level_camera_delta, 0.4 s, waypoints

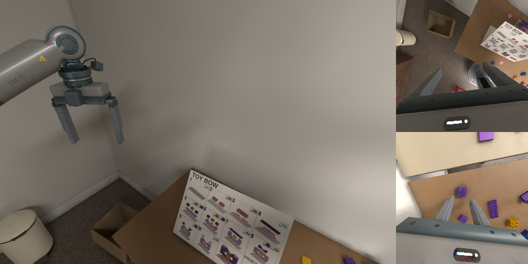R 701 755 142, -1 100 0, -83 0 -56, 48. L -303 289 459, 0 100 0, 100 0 -2, 128. Base. Camera 1568, 0 50 87, 100 0 0

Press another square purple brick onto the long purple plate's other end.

R513504486500501499500 L500500500500500500500 B500500500
